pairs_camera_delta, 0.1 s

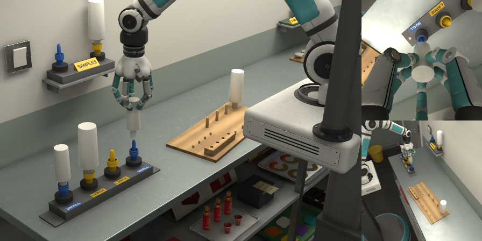R -137 -51 1577, -4 90 43, -76 -30 57, 32, tips 0 -21 146, 22 -7 146, 15 21 145, -15 21 146, -21 -7 146. Base. Camera 865, 4 -90 -42

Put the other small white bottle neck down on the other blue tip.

position x=+0 y=+1 z=+0 grip=-15 thumb thumb_x=+0 thumb_y=+15 thumb_z=-8 index index_x=-19 index_y=+8 index_z=-11 middle middle_x=-12 middle_y=-18 middle_z=-11 ring ring_x=+11 ring_y=-20 ring_z=-12 little little_x=+20 little_y=+8 little_z=-12
